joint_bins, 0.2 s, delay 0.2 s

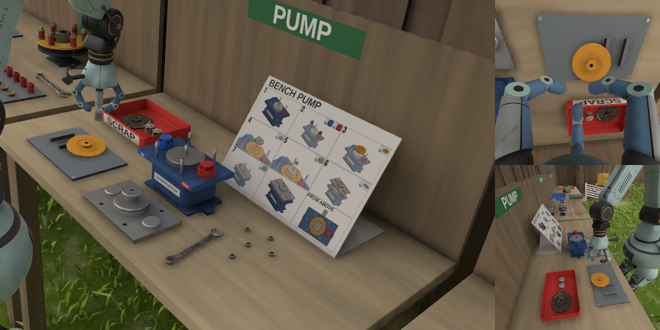R joints -23 15 118 3 39 -39, 367 183 130, -1 8 -100, 50 86 7, 37, tips 0 -26 133, 23 13 132, -23 13 132. Torso joints 287. Base. Camera -324 -1022 758, 64 60 -48, 73 -68 12

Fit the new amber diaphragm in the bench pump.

125 140 129 133 116 127 66 128 128 128 128 128 128 128 128 128 128 128 128 128
